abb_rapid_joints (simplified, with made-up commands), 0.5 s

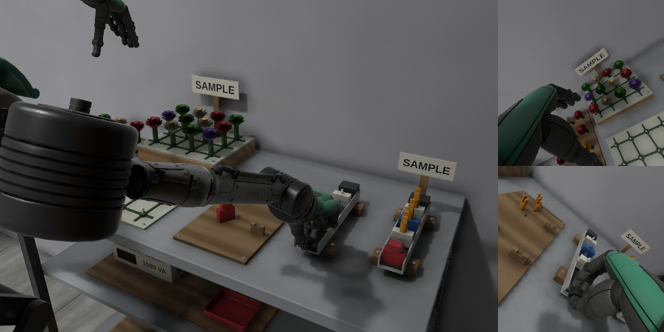R joints 75 115 -94 110 100 -14 -11, 393 -550 51, 21 -1 -98, 98 -5 21, 10, tips 15 33 124, 24 58 126, 7 58 124, -10 43 56, -22 41 51. L joints 119 15 -79 92 74 -97 75, 495 -55 335, 0 0 -100, -100 0 0, 96, tips 15 12 123, 21 -106 124, 4 -106 125, -13 -107 122, -28 -104 102. Torso joints 231. Base. Camera -249 -764 514, 80 41 -43, 46 -89 -1
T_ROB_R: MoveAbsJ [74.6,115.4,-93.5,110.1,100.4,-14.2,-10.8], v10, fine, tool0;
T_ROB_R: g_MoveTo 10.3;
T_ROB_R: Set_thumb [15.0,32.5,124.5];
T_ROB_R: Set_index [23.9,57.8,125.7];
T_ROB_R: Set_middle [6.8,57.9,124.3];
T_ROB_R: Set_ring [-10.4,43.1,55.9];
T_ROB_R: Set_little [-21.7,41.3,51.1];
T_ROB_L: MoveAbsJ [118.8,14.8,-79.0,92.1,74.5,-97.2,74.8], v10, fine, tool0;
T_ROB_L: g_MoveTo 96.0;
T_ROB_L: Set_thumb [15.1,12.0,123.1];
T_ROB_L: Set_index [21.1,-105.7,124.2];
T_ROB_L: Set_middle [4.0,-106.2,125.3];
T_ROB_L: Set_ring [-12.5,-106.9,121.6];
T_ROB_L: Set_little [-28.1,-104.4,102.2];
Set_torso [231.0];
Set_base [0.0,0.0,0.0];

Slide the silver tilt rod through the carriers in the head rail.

T_ROB_R: MoveAbsJ [73.9,114.3,-92.7,109.4,99.1,-14.1,-9.1], v20, fine, tool0;
T_ROB_R: g_MoveTo 0.0;
T_ROB_R: Set_thumb [15.9,41.0,122.3];
T_ROB_R: Set_index [22.8,52.6,123.4];
T_ROB_R: Set_middle [6.4,53.2,122.0];
T_ROB_R: Set_ring [-10.6,43.4,55.5];
T_ROB_R: Set_little [-21.2,41.3,51.1];
Set_base [0.0,0.2,0.0];
